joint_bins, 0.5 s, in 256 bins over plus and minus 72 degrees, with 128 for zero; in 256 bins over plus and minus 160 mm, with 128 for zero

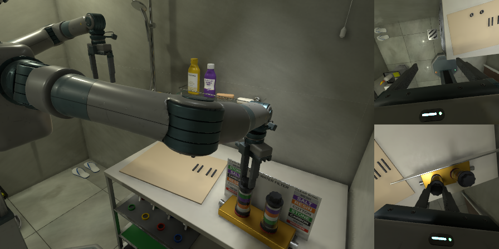R joints 70 85 -83 86 89 -77 34, 472 -689 182, 0 0 -100, -53 -85 0, 37. L joints 105 31 -81 116 -71 99 -93, 490 103 446, 0 0 -100, 0 -100 0, 128. Torso joints 825. Base. Camera -158 -860 678, 75 52 -41, 57 -82 1

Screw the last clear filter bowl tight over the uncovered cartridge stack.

130 128 125 128 128 129 229 53 128 128 128 128 128 128 128 255 129 128 128 128
